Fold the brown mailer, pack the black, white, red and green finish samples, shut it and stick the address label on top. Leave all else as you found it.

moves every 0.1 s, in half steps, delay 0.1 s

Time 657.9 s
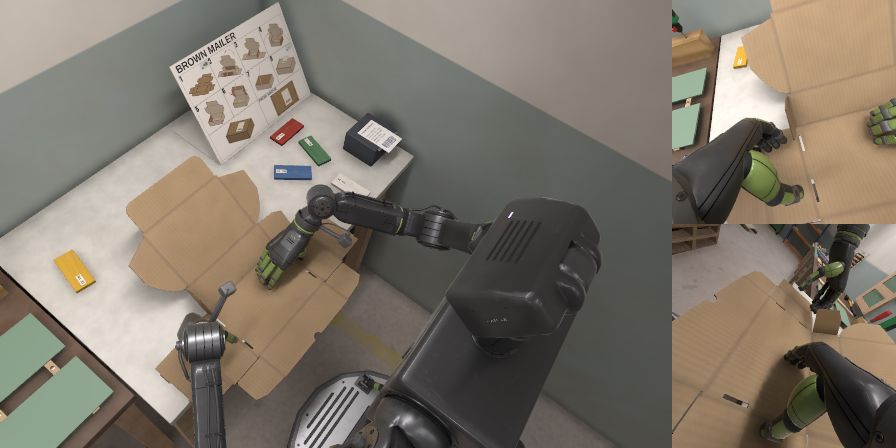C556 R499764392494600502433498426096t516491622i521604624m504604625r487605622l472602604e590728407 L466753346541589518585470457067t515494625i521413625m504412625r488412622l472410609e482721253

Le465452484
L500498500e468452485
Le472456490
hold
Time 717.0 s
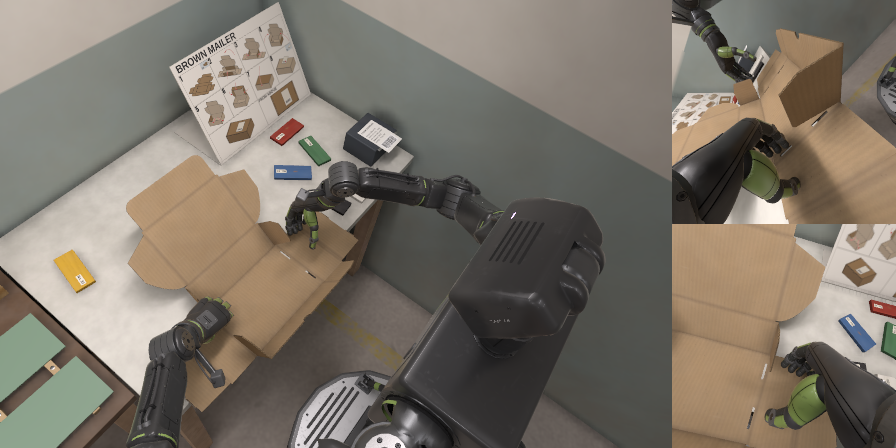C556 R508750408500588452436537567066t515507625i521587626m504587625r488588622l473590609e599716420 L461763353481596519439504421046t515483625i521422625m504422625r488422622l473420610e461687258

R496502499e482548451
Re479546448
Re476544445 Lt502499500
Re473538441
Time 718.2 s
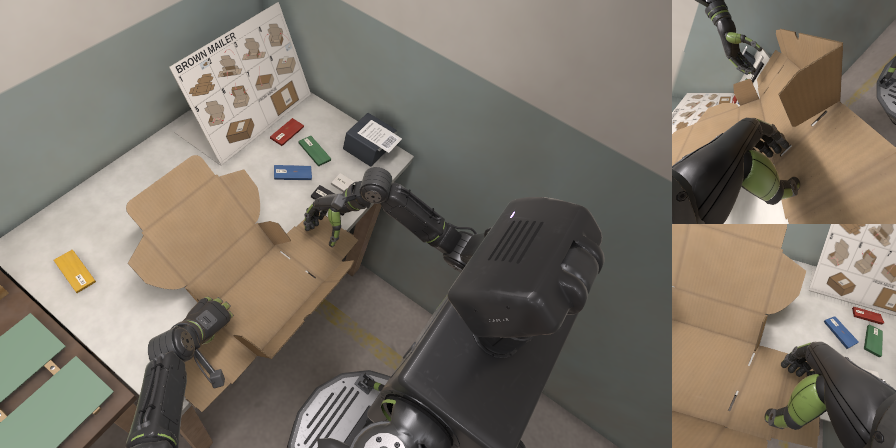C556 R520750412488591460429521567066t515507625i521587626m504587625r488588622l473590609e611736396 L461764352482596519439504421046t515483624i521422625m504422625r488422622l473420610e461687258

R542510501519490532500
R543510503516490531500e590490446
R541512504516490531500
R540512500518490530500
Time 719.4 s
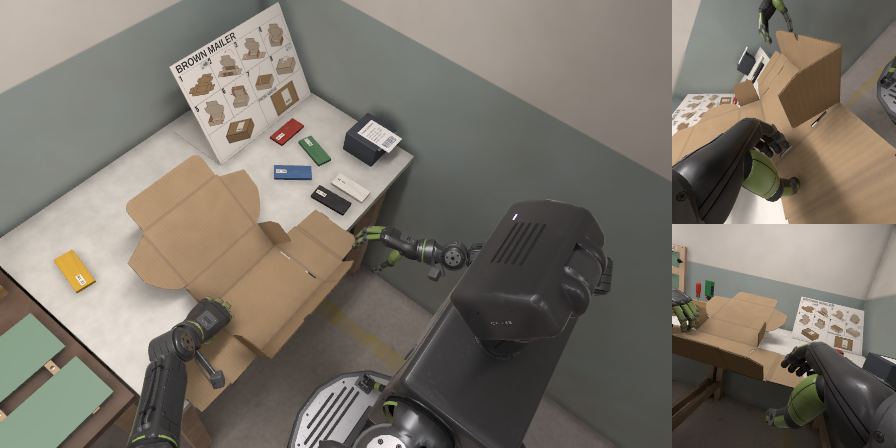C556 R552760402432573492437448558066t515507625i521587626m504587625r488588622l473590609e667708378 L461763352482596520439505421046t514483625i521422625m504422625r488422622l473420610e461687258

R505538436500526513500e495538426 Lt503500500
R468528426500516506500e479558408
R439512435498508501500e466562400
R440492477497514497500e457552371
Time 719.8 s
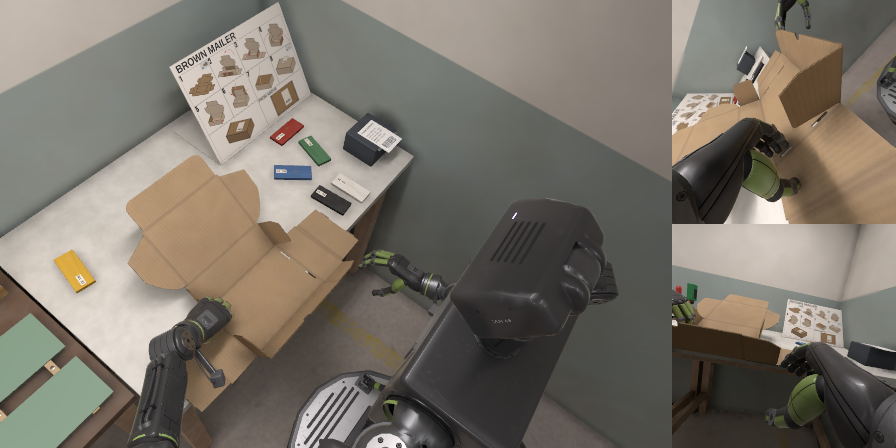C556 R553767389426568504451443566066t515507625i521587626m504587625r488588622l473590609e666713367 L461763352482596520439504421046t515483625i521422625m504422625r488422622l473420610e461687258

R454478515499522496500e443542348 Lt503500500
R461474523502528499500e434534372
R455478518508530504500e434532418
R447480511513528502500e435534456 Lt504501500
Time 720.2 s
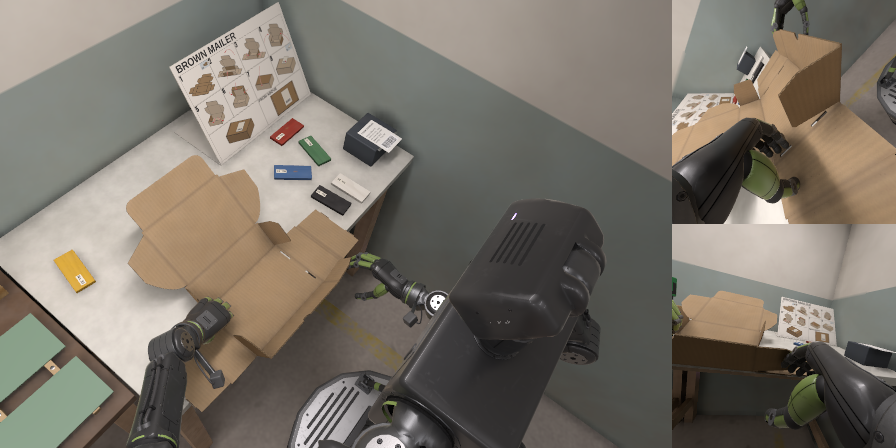C556 R542764388428568515462444574065t515507625i521587626m504587625r488588622l473590609e653723338 L461763352482596520439505421046t515483624i521422625m504422625r488422622l473420610e461687258

R440484504516524499500e440536482
R438486497517514493500e448534502
R442488489517502486500i500502500e459528511
R452490480510494478500e468520504 Lt504502501
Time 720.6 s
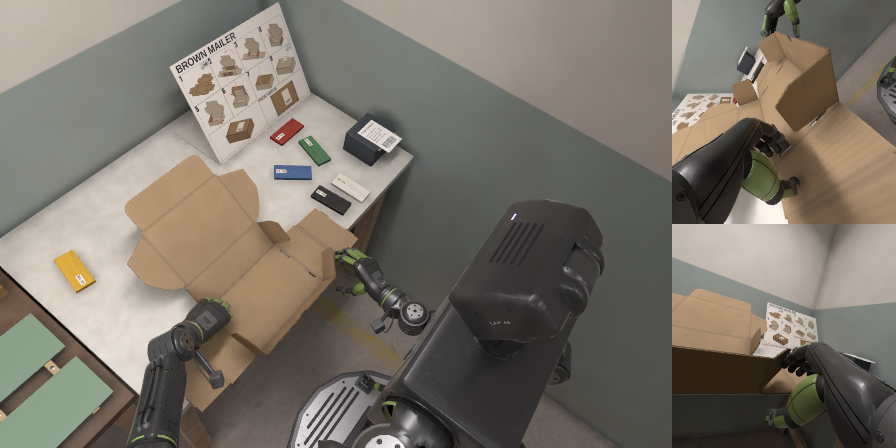C556 R531759390433566534474436572065t515507625i521586626m504587625r488588622l473590609e640731333 L461764352482596520439505421046t515483623i521422625m504422625r488422622l473420610e461688258

R462490472502488472500e480516509 Lt504502502i499500500
R470492465497482472500e493516538
R478500463498476473500i501501500e504518566
R486510463500474475500e508514577
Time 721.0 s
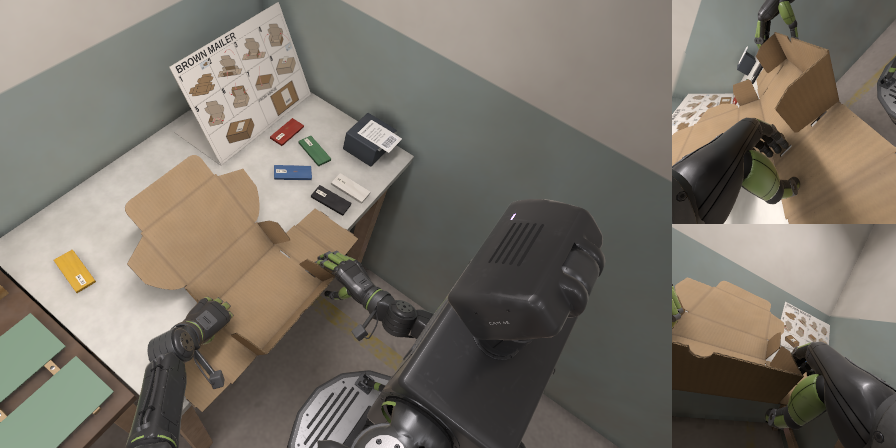C556 R523758384443576532457440568066t515507625i520588626m504587625r488588622l473590609e635735337 L461763352482596520438505421046t515483624i521422625m504422625r488422622l473420610e461688258

R495516459500474475500e511510580
R508520460501474477500i501499499e515502579
R514522466502476480500
R509514482501484489500
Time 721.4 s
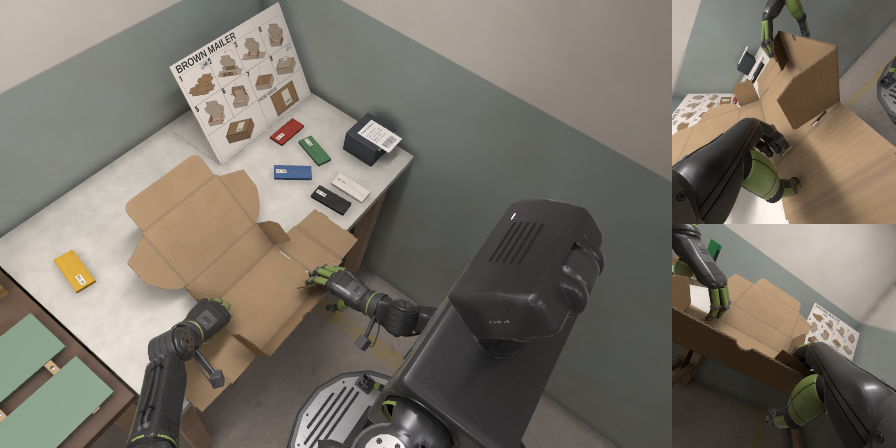C556 R522761374453586522435450557067t515507625i521589625m504587625r488588622l473590609e638737353 L461763353482596520439505421046t515483625i520422625m504422625r488422622l473420610e461687258

R498504501501496497500
R486492521504510505500i500498501
R479486538507520508500
R486488549507520510500
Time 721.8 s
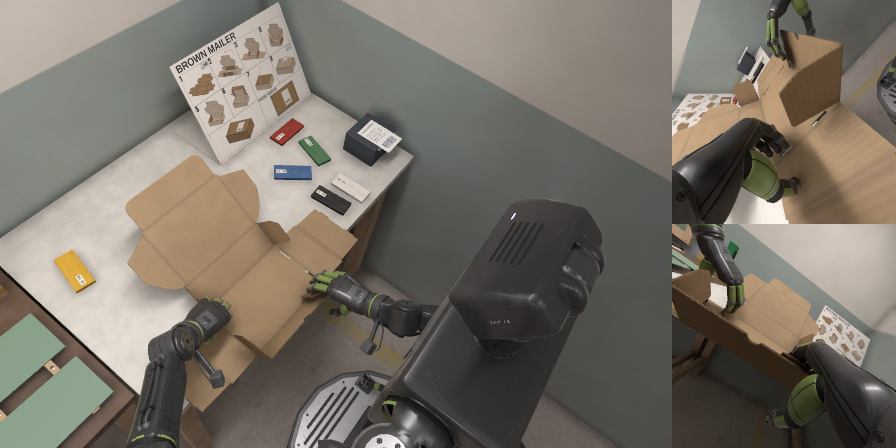C556 R523762373455586522431450553066t515507625i522588625m504587625r488588622l473590609e638737356 L461763353482596520439505421046t515483625i520422625m504422625r488422622l473420610e461687258

R496492552508516512500
R508498552510514512500
R518504551510510512500i499500500e518490490 Lt503503500
R527508546508506512500e530484497
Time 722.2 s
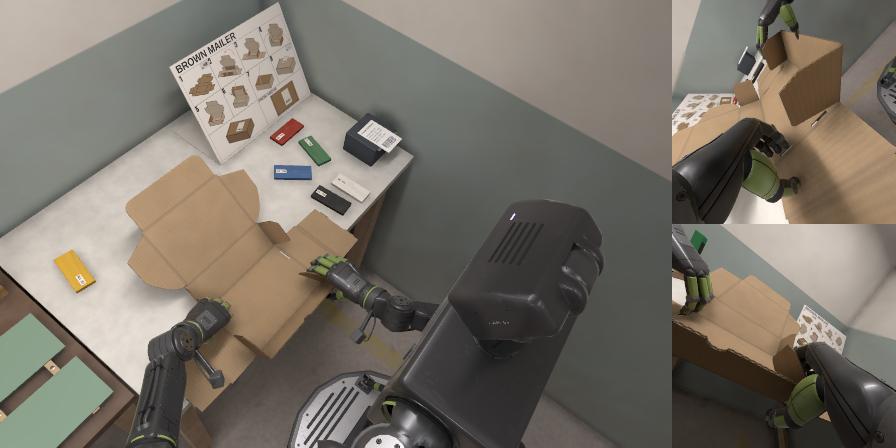C556 R522760384451581534444442558065t515507625i522587626m504587625r488588622l473590609e636738353 L461763352482596520439505421046t515483625i520422625m504422625r488422622l473420610e461687258

R531512536506504511500
R519508521
R504502507501500502500
Lt504502501
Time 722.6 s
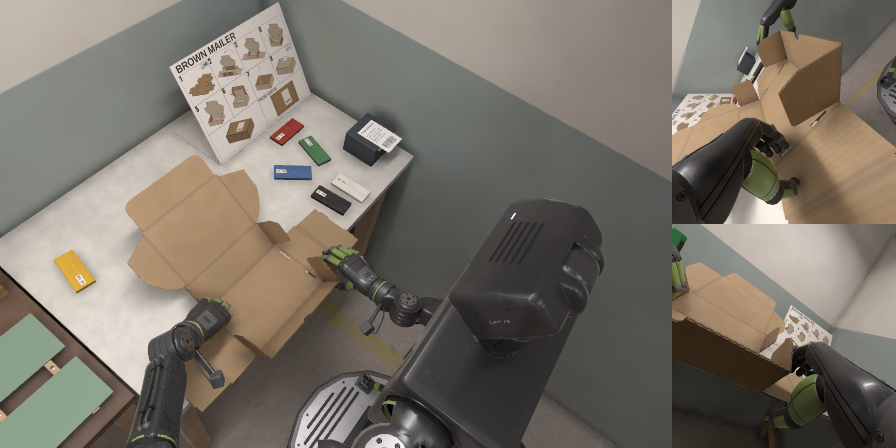C556 R528761392447575539450435557065t515507625i521587625m504587625r488588622l473590609e642735353 L461763353482596520438505421047t515484624i520422625m504422625r488422622l473420610e461687258

hold
hold
hold
Re498500480 Lt504502501
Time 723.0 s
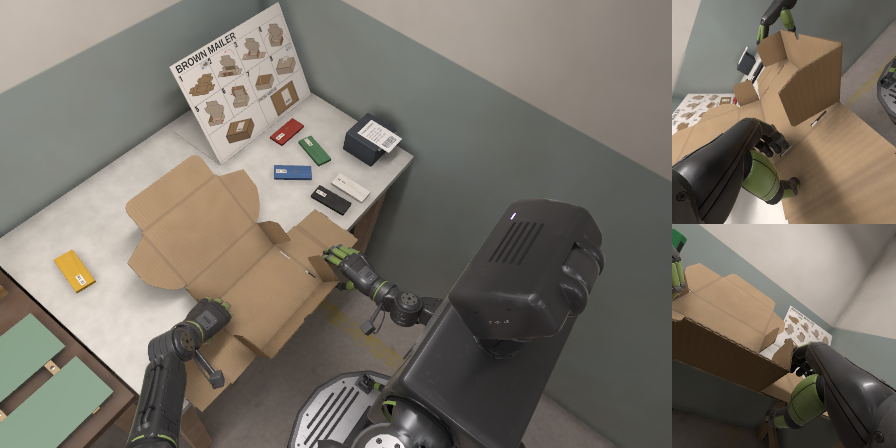C556 R528761392446575539450435557065t515507625i521587625m504587625r488588622l473590609e642735353 L461763352482596520438505421046t515484624i520422625m504422625r488422622l473420610e461687258

Re494500460
Rt500501500i500497500m500496500r500497500l500497501e492498456
R506478506t500510500i500488500m500488500r500488500l500487501 Lt504501501
R516450516502500499500m500488500r500488500l500488500 Lt504501502
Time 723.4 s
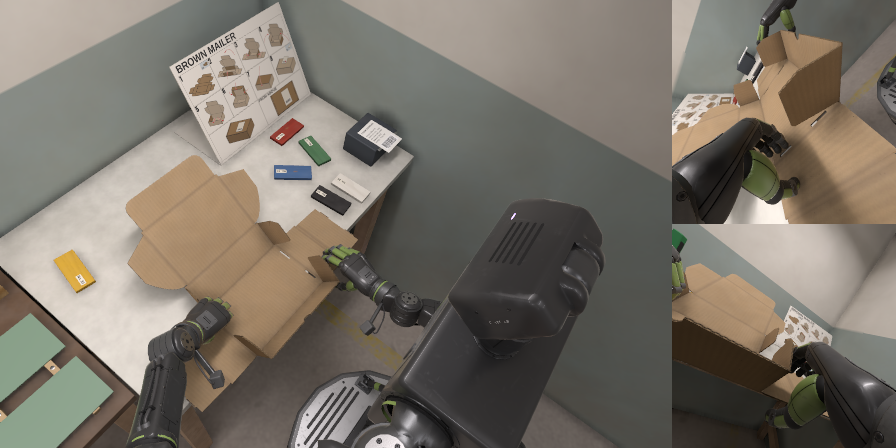C556 R528761392447575539450435557063t515507625i521585625m504585625r488586622l473588609e641735347 L461763352482596520438505421046t515483624i520422625m504422625r488422622l473420610e461687258

R514450517511492501500t500509500i500495500m500495500r500495500e528486521
R507468508520484504500t500500499i500498500m500499500r500497500e525486513
R501476502527480506500t501509498i500493499m500496499e522486510
R497480499531478505500t500501500i500499500m500499500
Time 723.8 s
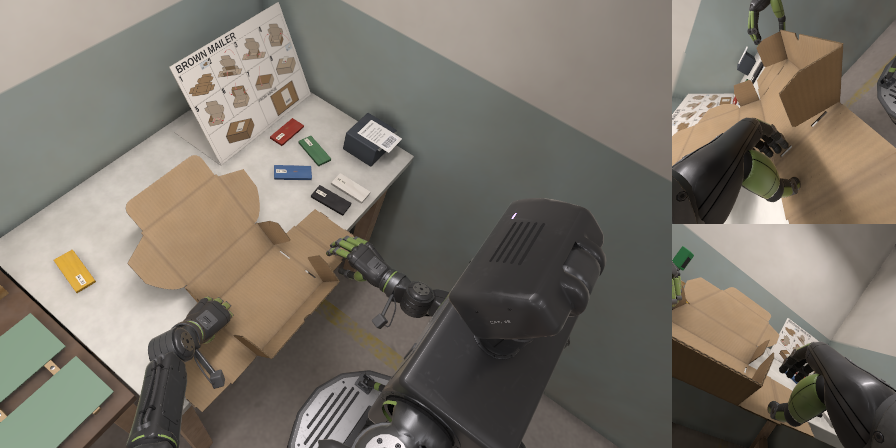C556 R531752394443571542448430549045t515517625i521576626m504577625r488577622l473577609e646732350 L461763353482596520439505421046t515483625i520422625m504422625r488422622l473420610e461687258

R498480501530478503500t501510499i500495499m500497499 Lt504502500
R498480501530480501500t500499500i500502500m500501500
R496480501532482500500t500498500
R496480501531482498500m500501501
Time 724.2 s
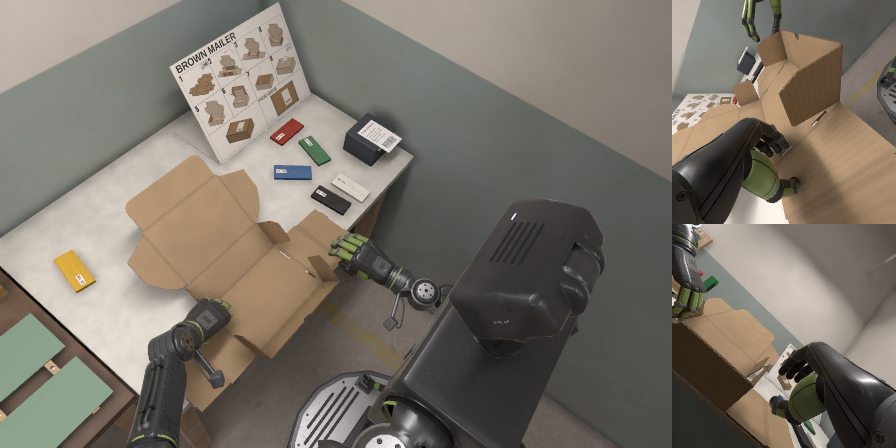C556 R531746394434558548444420519036t515522624i521572625m504574625r488575622l473577609e651729356 L461763352482596520439505421046t515483624i520422625m504422625r488422622l473420610e461687258

R496480501530482497500
R496480501532482494500
R494482502531482492500
R492482501530482490500
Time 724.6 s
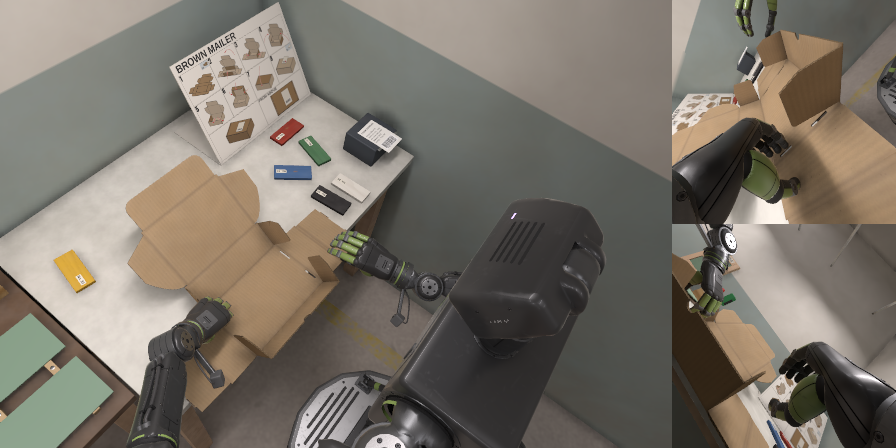C556 R531742394429548551440420491040t515519624i521574625m504575626r488575622l473577609e654725370 L461763353482596520439505421047t515484624i520422625m504422625r488422622l473420610e461687258

R490484501529482486500
R487486500528484483500
R485488500525484479500
R485488499522484478500
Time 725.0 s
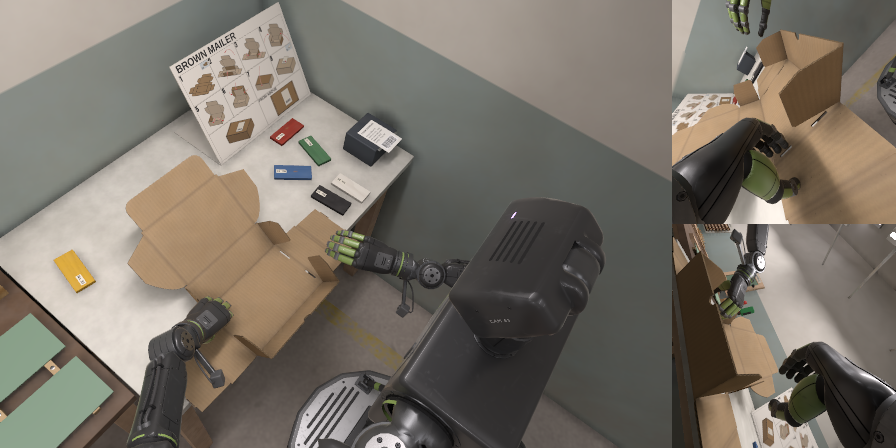C556 R529739394427544552436430469040t515519624i521574625m504575626r488575622l473577609e655724374 L461763353482596520439505421047t515484624i520422625m504422625r488422622l473420610e461687258

R484490497522484476500
R483496499519482473500
R482500502514482470500
R482500504511484469500
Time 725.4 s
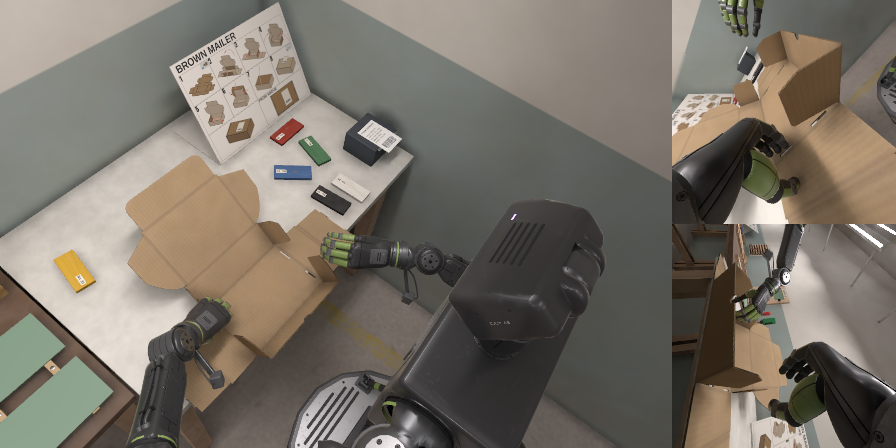C556 R526736393429550550429452448040t515519624i521574625m504575626r488575622l473577609e646732356 L461763352482596520438505421046t515483624i520422625m504422625r488422622l473420610e461687258

R482500502511484467500e447530523
R482500502509482468500e444528543
R482502502507482468500e447522563
R482500502507482468500e446514574
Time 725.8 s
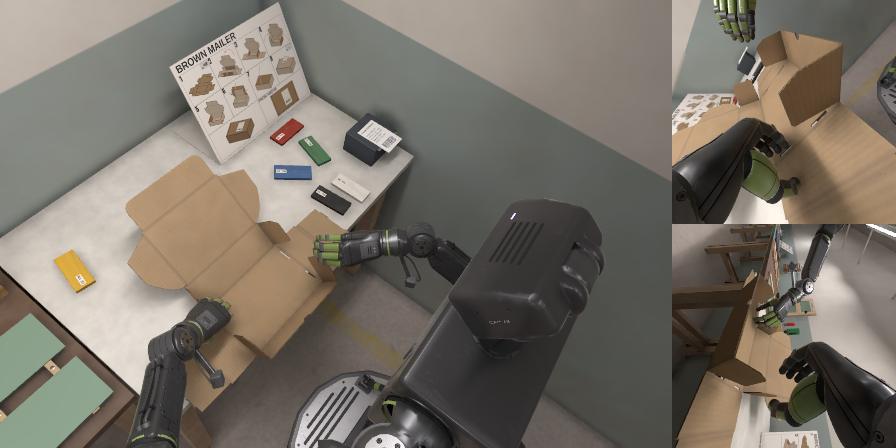C556 R523737394435560547428471438040t515519624i521574625m504575626r488575622l473577609e635739361 L461763353482596520439505421046t515483624i520422625m504422625r488422622l473420610e461687258

R482500502504480467500e443508579
R482502502502480468500
R482502502500480468500
R482502502501480470500
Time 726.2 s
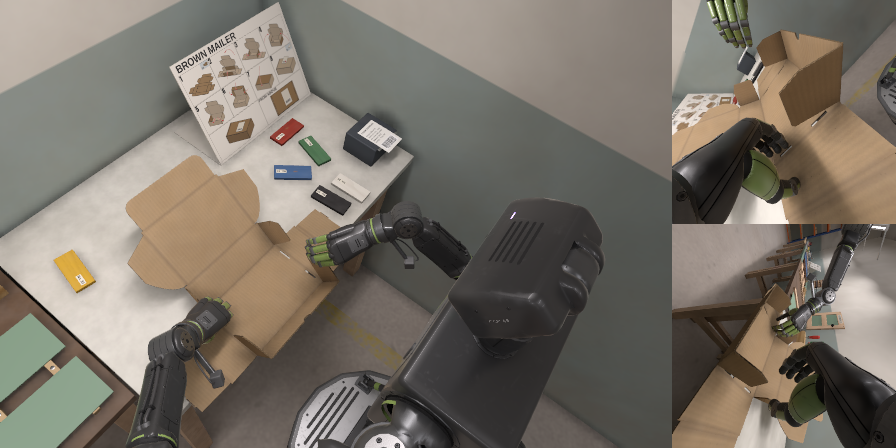C556 R520738393446574540434492425040t515519624i521574625m504575626r488575622l473577609e623741378 L461763353482596520439505421046t515484624i520422625m504422625r488422622l473420610e461687258

R486500502500486481500
R494500502499494492500 L501522496
hold
hold
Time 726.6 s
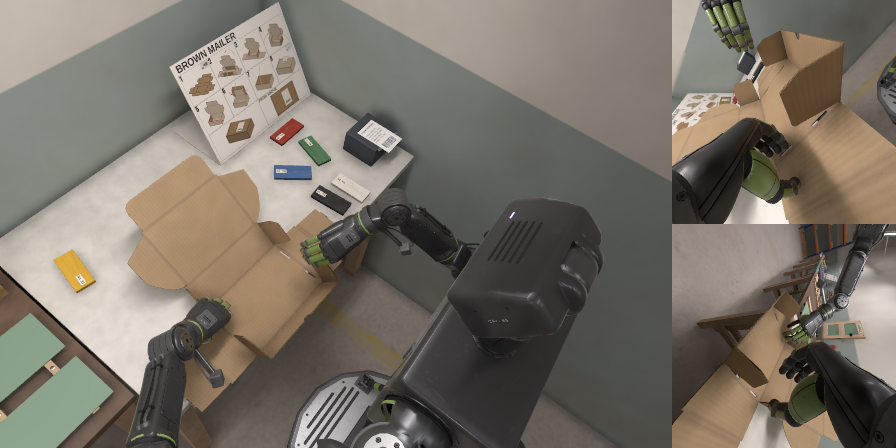C556 R518738393452580536440501420040t515519624i521574625m504575626r488575622l473577609e614739388 L461763353482596520439505421046t515484624i520422625m504422625r488422622l473420610e461687258

hold
hold
hold
R498498501
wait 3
R501526497t500505500i500496500m500494499r500495500l500494500 L501520496t503501501
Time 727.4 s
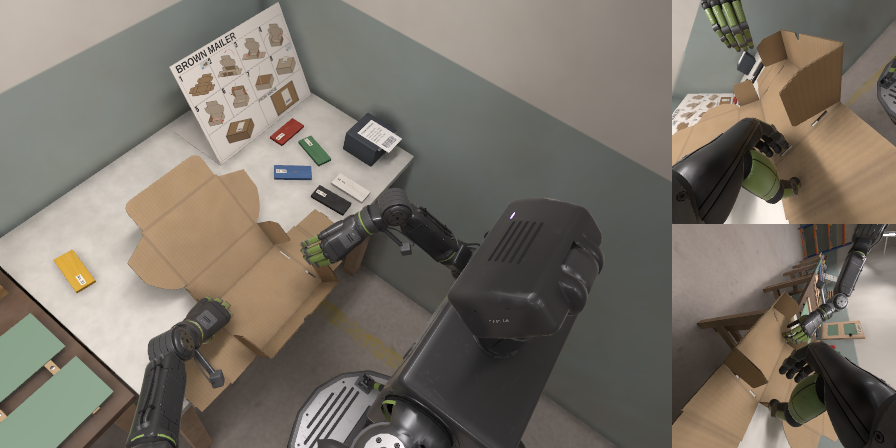C556 R519738393452580536440500420040t515519624i521574625m504575626r488575622l473577609e614739388 L461763353482596520439505421046t515484624i520422625m504422625r488422622l473420610e461687258

R507550496499502498500
R511560494i500496500m500495500r500495500l500494500e537506465
R509556495t500503500i500496500m500496500r500494500l500495500e531504467
R505534496t500503500i500496500m500496500r500495500l500495500
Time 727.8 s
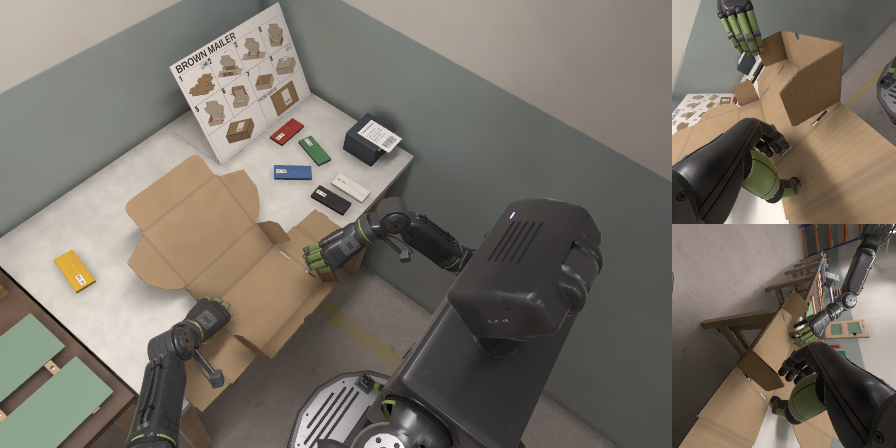C556 R520747393453581536439500420031t515524624i521570625m504569625r488570622l473571609e619740384 L461763353482596520438505421046t515483624i520422625m504422625r488422622l473420610e461687258

R500512500t500503500i500496500m500495500r500494500l500495500
Rt500503500i500496500m500496500r500494500l500495500
Rt500503500i500496500m500496500r500494500l500495500
R497498499t500504500i500496500m500495500r500494500l500495500
